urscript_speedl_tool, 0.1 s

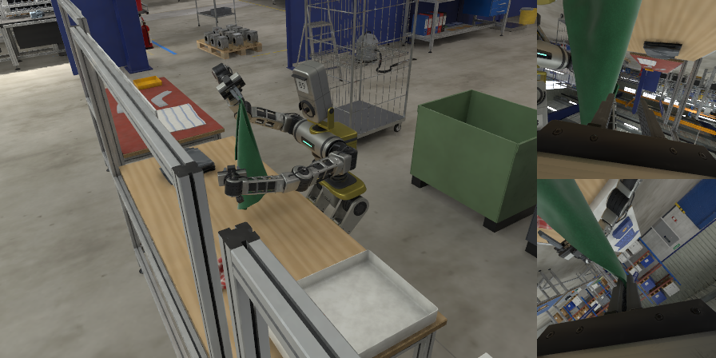R -150 589 1640, 44 31 -84, 84 -47 26, 3. L -202 843 1507, -12 20 97, -99 0 -13, 41. Base. Camera 1977, -3 51 86, 100 6 0

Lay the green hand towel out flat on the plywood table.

speedl(in_tool([0.000, 0.000, 0.000, 0.00, 0.00, 0.00]), a=5) # right
rq_move(249) # right
speedl(in_tool([-0.040, 0.003, 0.058, 0.15, -0.02, 0.05]), a=5) # left
rq_move(160) # left
set_base([0.000, 0.000, 0.00])
